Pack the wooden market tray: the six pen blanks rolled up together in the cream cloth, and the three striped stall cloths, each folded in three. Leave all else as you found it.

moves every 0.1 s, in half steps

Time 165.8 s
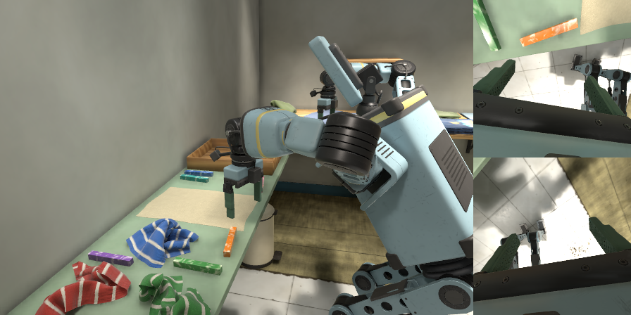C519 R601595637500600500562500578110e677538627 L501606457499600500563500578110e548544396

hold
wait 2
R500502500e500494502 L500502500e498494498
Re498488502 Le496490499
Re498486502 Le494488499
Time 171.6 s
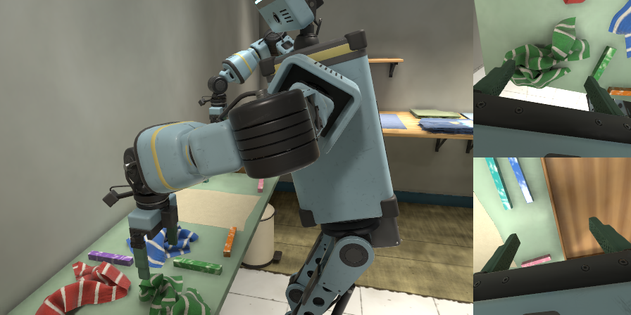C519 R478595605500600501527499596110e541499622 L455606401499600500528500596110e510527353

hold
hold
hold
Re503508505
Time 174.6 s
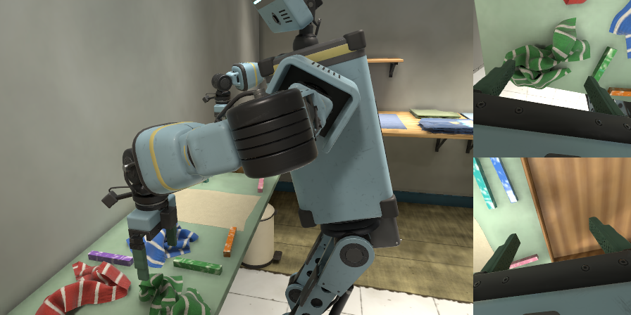C519 R483593613502600507524492597110e555525634 L454607401500600500528500596110e509526353

R531488538507496496500e531488504
R537494537507496496500e536494505
R538492537505496497500e540492504
R544494536505494495500e537494502
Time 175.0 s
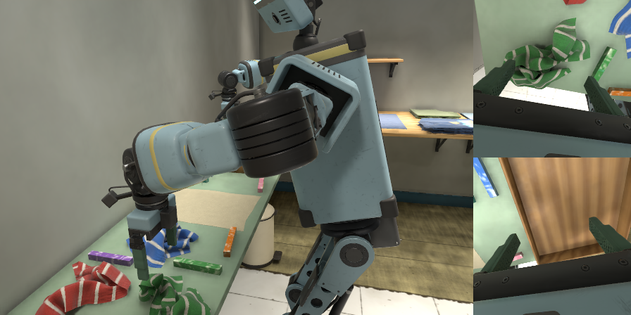C519 R491591622504599512521487597110e563523635 L454606401500600500528500596110e509526353

R544494534505494495500e544496503
R547500531503494493500e542504503
R549502526503492493500e544508503
R548506523501492494500e544512503
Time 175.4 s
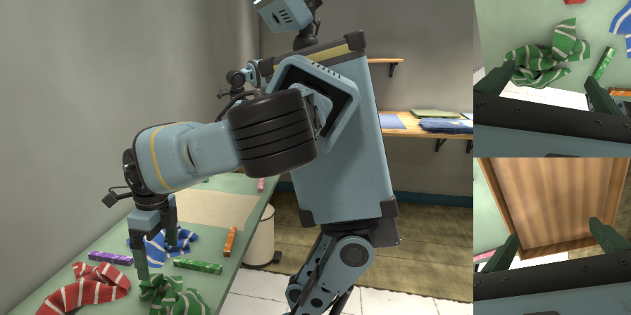C519 R502591629508599515515484598110e573524636 L454607401500600500528500596110e509526353

R546508517499492494500e541514501
R545514509497488495500e541522501
R541518501495486495500e539528500
R538522494493486495500e535534499
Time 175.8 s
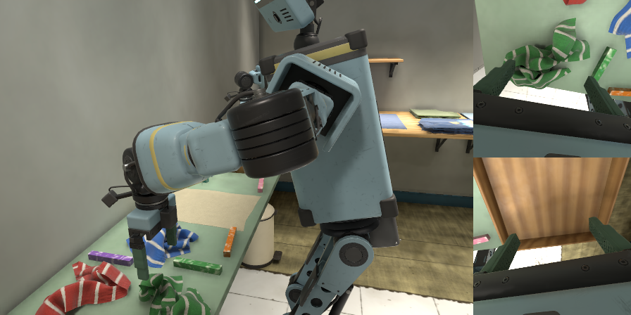C519 R512593631510599513506486599110e582529635 L454606401499600500528500596110e510526353

R532524485491484496500e530538498
R526526478489482496500e524538497
R520528471489478496500e520542496
R511526465487476499500e509520496
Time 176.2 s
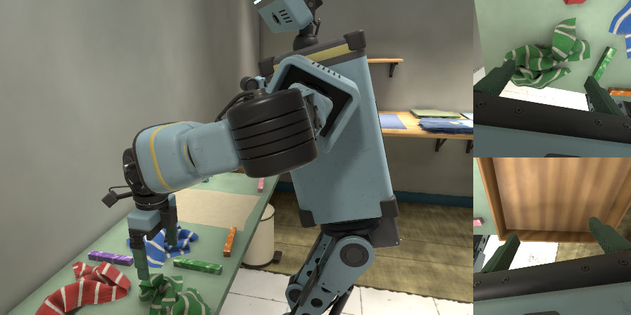C519 R518599626511599507491494599110e588538634 L454606401499600500528500596110e509526353

R503526458488474501500e500500498
R498524453488472501500e487470505
R495526448488468501500e496590491
R486520446488466502500
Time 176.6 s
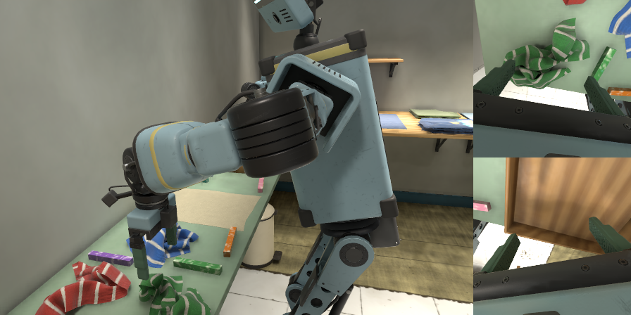C519 R519604619511599501474502597110e587537634 L454606401499600500528500596110e510526353

R471522422485454505500
R456520401483442508500e450626486
R448516392485436507500e434600489
R450508398490440508500e430574490
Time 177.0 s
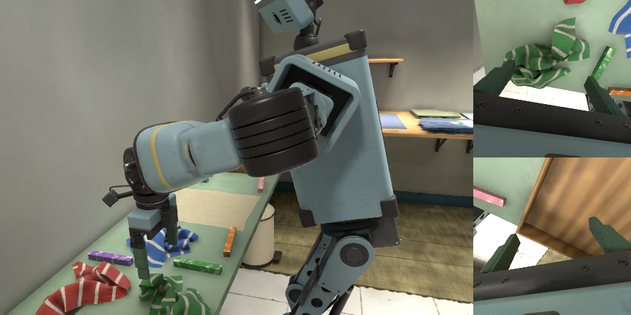C519 R515608606509599495450509586110e583557632 L455606401499600500528500596110e509526353

R461502420493450508500e441546492
R473500440495460507500e454528494
R479498447495464505500e458520495
R479494449497464505500e456516495
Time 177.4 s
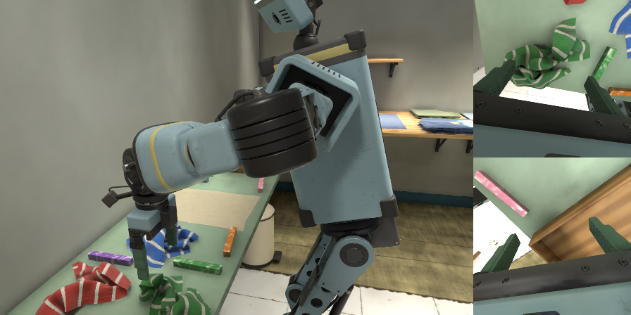C519 R508608590507600493423510563110e571565631 L454606401500600500528500596110e509526353

R480490453499466506500e456512495
R483492457501468506500e458510495
R483492461501468506500e460506494
R487490466503472505500e462502494
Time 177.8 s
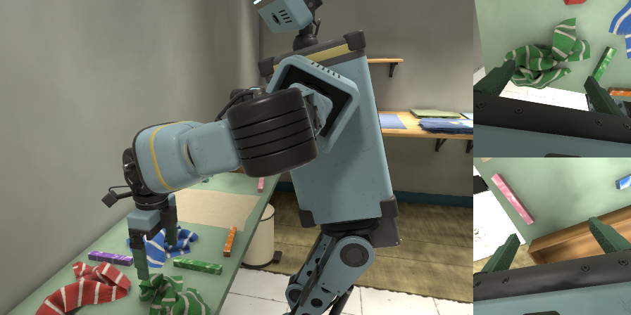C519 R504606581504600495409505541110e561567629 L454606401499600500528500596110e510526353

R489492470503474503500e464500493
R490492471503476503500e466498495
R491492477503480503500e472498496
R492492481503482503500e476498495
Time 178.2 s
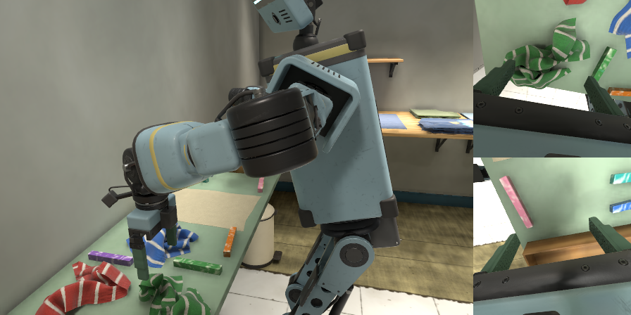C519 R501604575502600498403502524110e554567628 L454606401499600500528500596110e509526353

R493492485503484503500e479496496
R496496489502488502500e483498497
R498498492502492500500e489498498
R499498494
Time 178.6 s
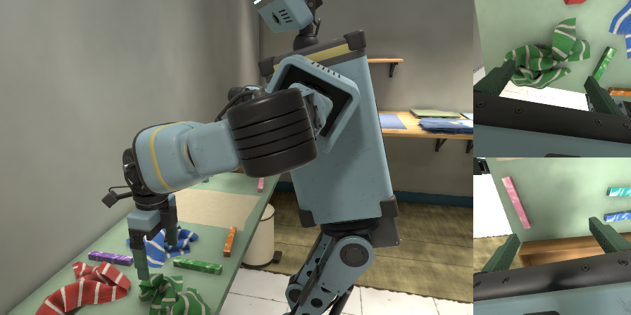C519 R500603572500600500401500515110e550567627 L454606401499600500528500596110e509526353

R500498498500498502500
hold
R500500500
hold
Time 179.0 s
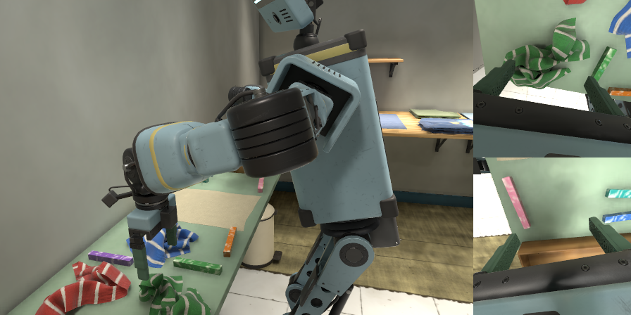C519 R500603572500600500401500514110e550567627 L454606401499600500528500596110e509526353

R500500500500500498460 L500500500500500500460
R505508497500500498460e503496503 L507502513500500500460
R513520493500500500460e508488509 L515508532500500500460
R521532492500500500460e516494507 L525512550500502500460
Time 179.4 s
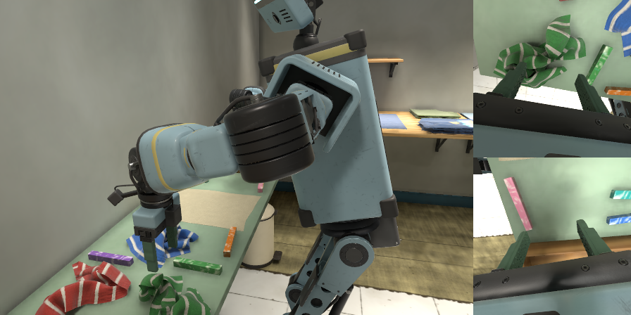C519 R502606571500600500401500514068e551565628 L457608405500600500528500596071e509528353

R528542488500500500467e521508502 L531516567500502500464
R532546485 L534516575500502500500
R532548485 L537518576
R532548485 L533526571
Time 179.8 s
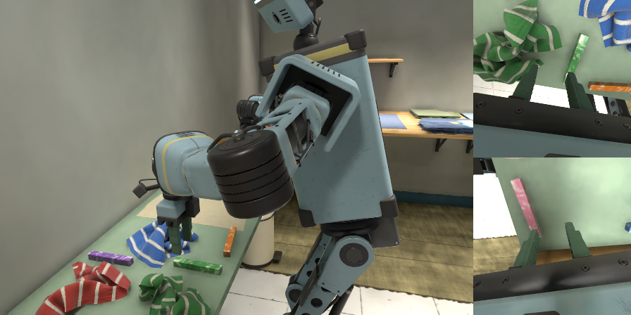C519 R509616568500600500401500514042e555568628 L464612422499600500529500596041e503540355

R531548483 L530540563
R533546483498500500500 L523556552
R533544483 L517568539500502500500e481562525
R530538486 L511562524
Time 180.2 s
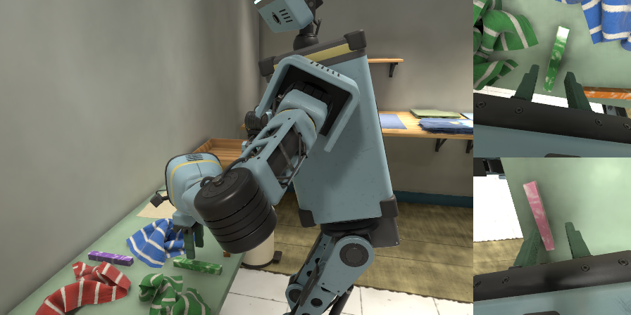C519 R516627564500600500401500514042e560572627 L469625432500600500530500596041e497557361

R520526490 L504546509
R511514496 L500528500
hold
L500502500
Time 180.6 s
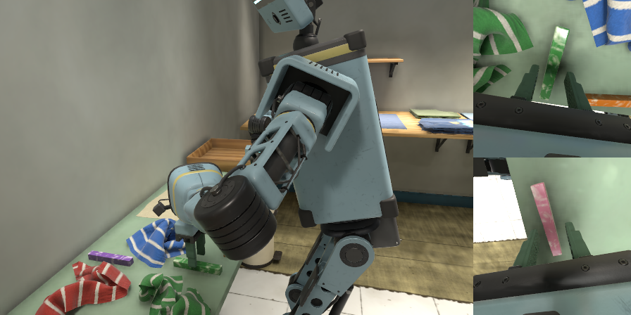C519 R519629563500600500401500514042e562574626 L469630432500600500530500595041e497561362

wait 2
L500502500
L500506500
L500510500
L500510498
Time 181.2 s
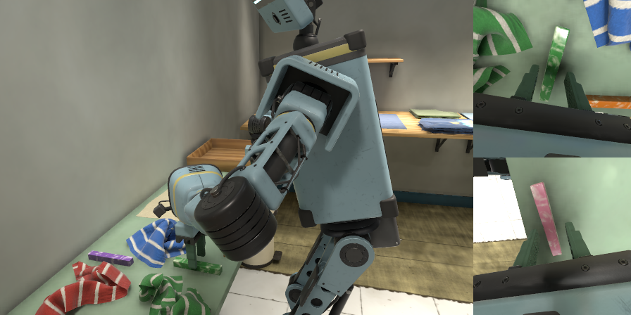C519 R519629563500600500401500514042e562574626 L469631432500600500530500595041e497561362

L500510500
L500510500
L500512500
L500512500
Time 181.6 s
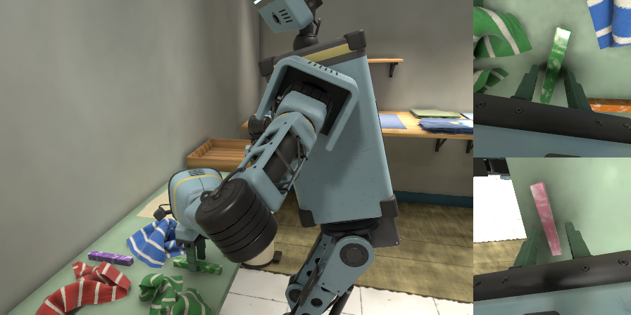C519 R519629563500600500401500514042e562573626 L469633432500600500530500595041e497562362

L500510500
L500510500
L500510500
L500510500
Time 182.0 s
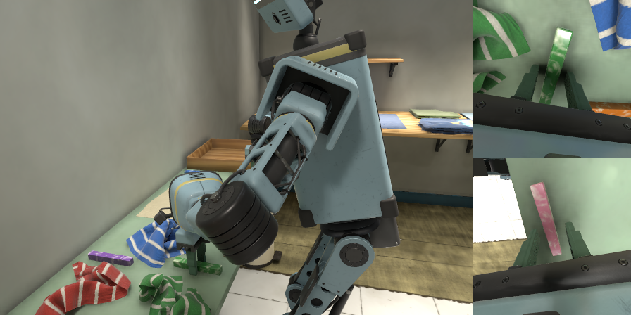C519 R519629563500600500401500514042e562573626 L469636432500600500530500595041e497563363

L500510500
L500510500
L500500500
hold
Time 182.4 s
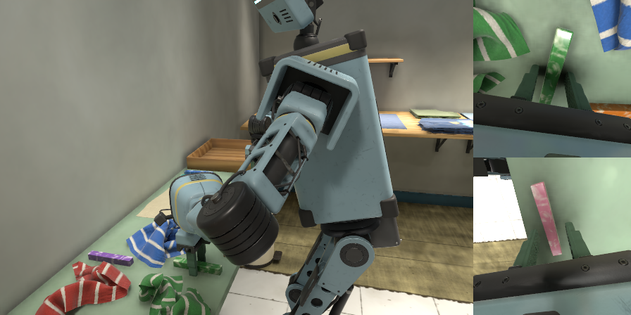C519 R519629563500600500401500514042e562574626 L469636432500600500530500595041e497564363

hold
hold
hold
hold
R500504500
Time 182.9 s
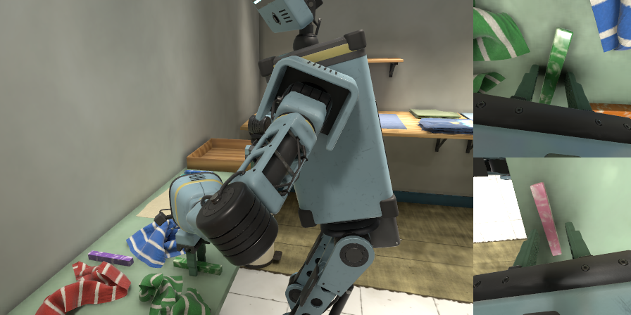C519 R519629563500600500401500514042e562574626 L469636432500600500530500595041e497564363

R502510500 L500500498500502500500
R502514498
R501518496 L500498500
R503520497
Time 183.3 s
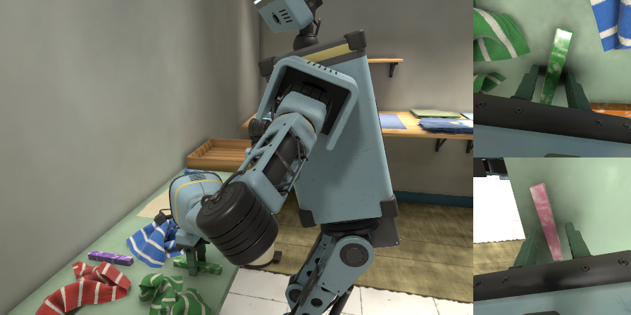C519 R519633562500600500401500514042e563575626 L469636432500600500531500595041e497563363

R503518497 L498498500502500500500
R503514497500498500500
R502510498
hold
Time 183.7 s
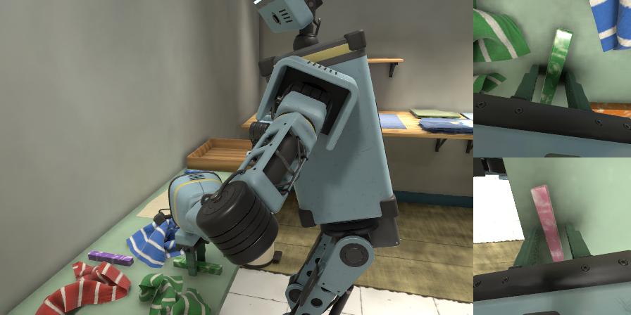C519 R520636562500600500401500513042e563576625 L469636432500600501531499595041e498563362

hold
hold
R500500500500500500460 L500500500500500500460
R500500500500500500460 L500500500500500500460
R500500500500500500460 L500500500500500500466
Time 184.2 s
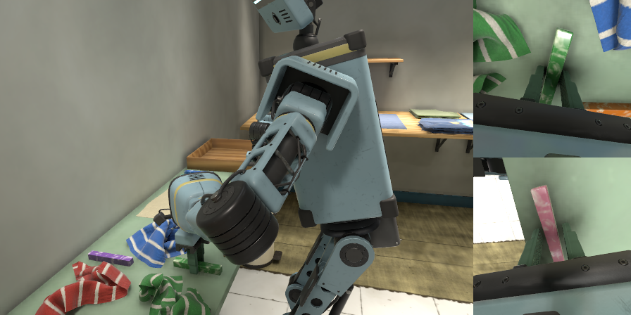C519 R520636562500600500401500513025e564576625 L469636432500600501531499595019e498563362

hold
hold
hold
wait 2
L500478500
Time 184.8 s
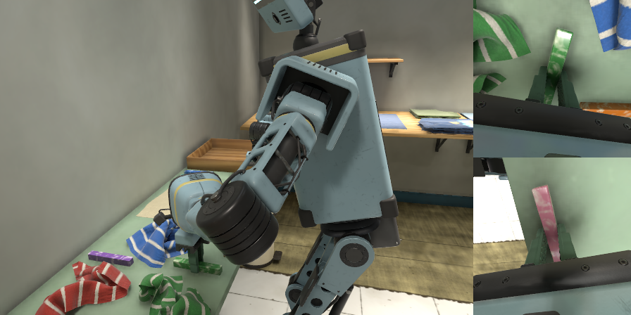C519 R520636562500600500401500513018e564576625 L469635432500600501530499595018e498563362

L502454500
L501436504
L502430510500502498500
L505448522500514498500
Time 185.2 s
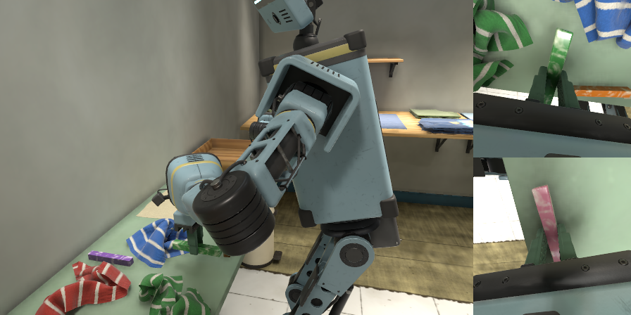C519 R520636562500600500401500513018e564576625 L469622434500600501532499595018e496558361

L507472535500528500500
L510488545500534500500
L510494549500536500500
L511496551498536500500
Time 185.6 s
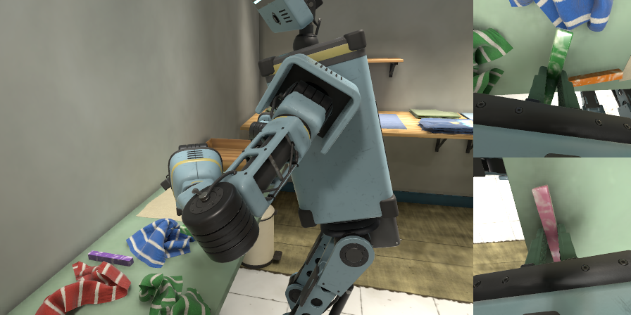C519 R520636562500600500401500513018e564576625 L472619444500600500556499583018e491566367

L513496550500536500500
L513496550500536500500
L511496551500536500500
L511496551500536500500
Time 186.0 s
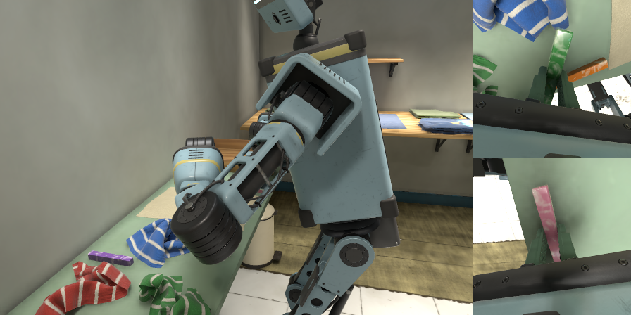C519 R520636562500600500401500513018e564576625 L474618455501600500577500564018e484574378

L511496551500536500500
L511496551500536500500e463510549
L509498553500536500500e457496550
L505502562502534500500e451490559
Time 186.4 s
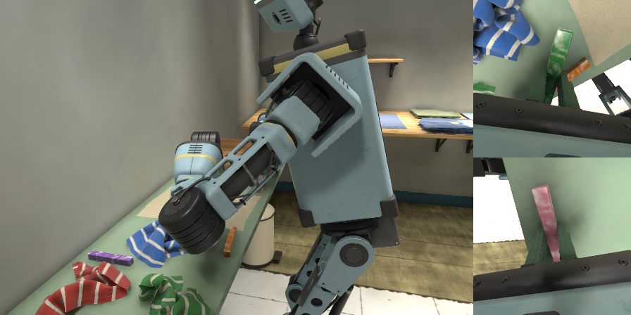C519 R520636562500600500401500513018e564576625 L476618467500600500591500541018e476577390

L503506573502536500500e452496574
L499508582500536500500e459504584
L496508587500536500500e459492586
L496510587500536500500e463490586
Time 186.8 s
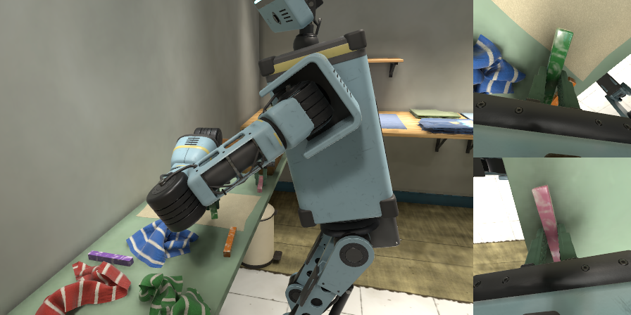C519 R520636562500600500401500513018e564576625 L476620485500600499599500514018e466576408

L496512585500534500500e475498585
L496512585502534500500
L494510587502536502500
L497512584500536502500
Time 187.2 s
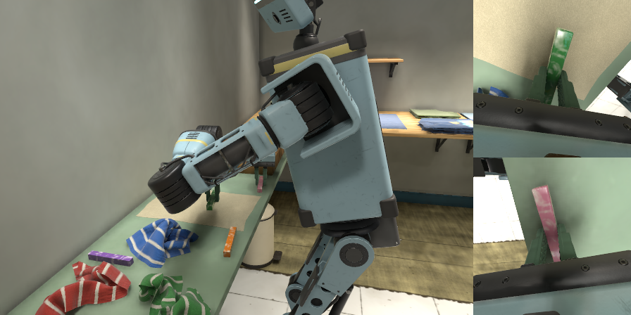C519 R520636562500600500401500513018e564576625 L475622504500600499599499487018e462576427

L497516582500534500500
L500536566502524500500
L501554545502512500500
R500500500 L503554522
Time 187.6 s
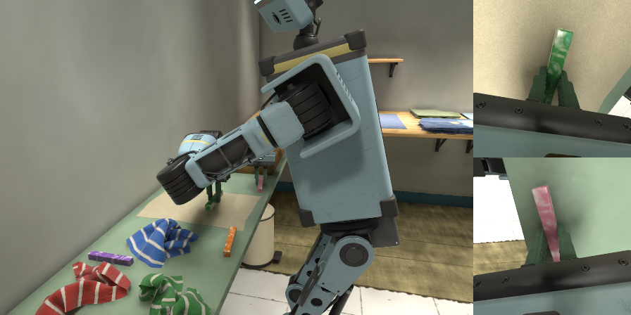C519 R520636562500600500401500513018e564576625 L475631517501600499596499472018e463577441

L502540508
L502522502
L502508500
hold
hold
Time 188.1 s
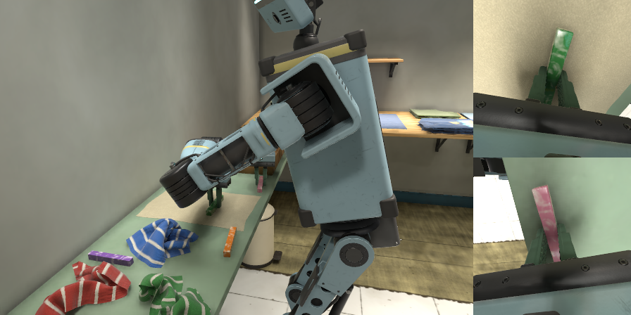C519 R520636562500600500401500513018e564576625 L475636518501600500596499472018e465580441

L500500500500500500522
hold
hold
hold
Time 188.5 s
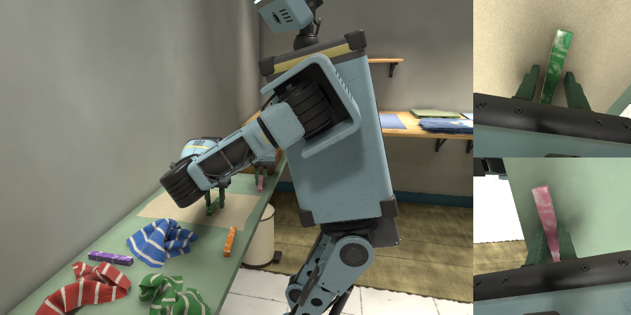C519 R520636562500600500401500513018e564576625 L475636518501600500596499472040e465580441

hold
hold
R498486498 L500482500
R491472496 L500466498
R477466487500504500500 L499456488
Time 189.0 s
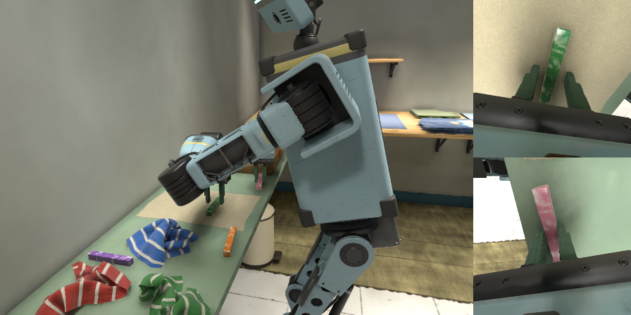C519 R518632561500600500401500513018e562575625 L475631517501600500596499472040e464578441

R462468475500508500500 L502458473500498500500
R452470467500508500500 L505470454500496500500
R449474464500508500500 L507484439500496500500
R452484457500508500500 L510492430500496500500
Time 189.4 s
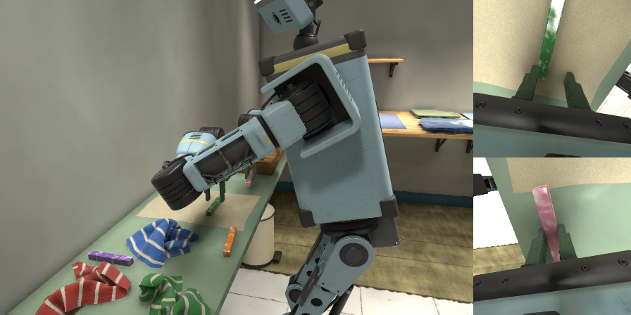C519 R508626554500600499402500519018e550580620 L477625506500600500597500474040e462577433

R457492450 L510492430498494500500e498492435
R462496445500504500500e428512460 L508494431498494500500e500490434
R462498445500504500500e427500462 L507494429500496498500
R462500445500504500500e429492462 L509494428500494498500
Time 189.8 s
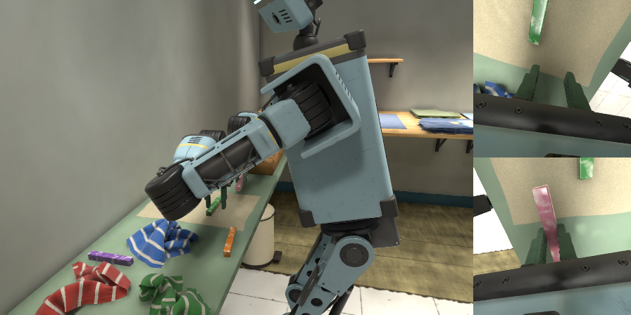C519 R499625542500600500403500523018e535584611 L479623490500600500598500478040e463575417

R461500443e434490461 L512496432500494500500
R461500443498504500500e434484461 L519504435500496500500
R462500445e440488458 L525512435500496498500
R462498445500504500500e450498449 L526516437498494498500
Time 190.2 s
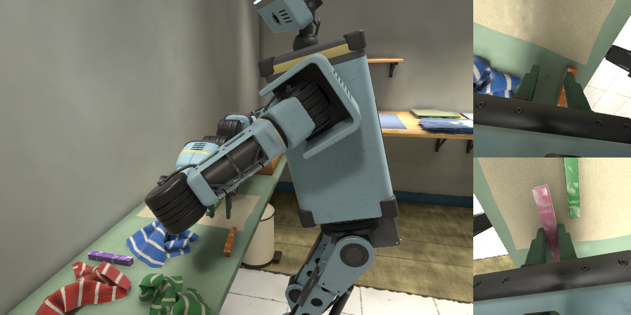C519 R490625530500600500403501525018e520581601 L483625476501600500598499482040e467574402

R462498445500504500500 L526516437498494500500
R464504446500504500500 L527518437500496500500
R469512449 L526520439500496500500
R480516463498502502500 L519518455
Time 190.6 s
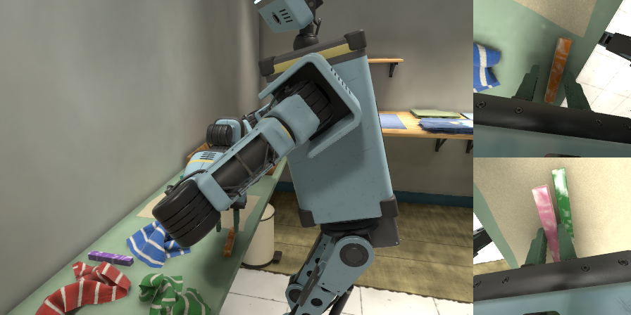C519 R482627518501600500404501527018e512582589 L489629462500600500599500486040e474572388

R489518478 L513514473
R496514491 L506508489
hold
hold
hold
